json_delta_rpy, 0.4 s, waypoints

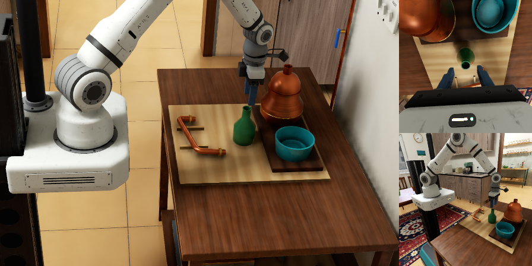R 552 269 183, 0 0 -100, 0 -100 0, 55. Base. Camera 131 -1398 1263, 13 80 -58, 99 -12 6

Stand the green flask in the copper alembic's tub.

{"arm": {"position": {"x": -4.7, "y": -1.0, "z": -63.1}, "rotation": {"roll": -0.1, "pitch": 0.1, "yaw": 0.0}}, "base": {"forward": 0.2, "left": 0.0, "turn_left": 0.0}}
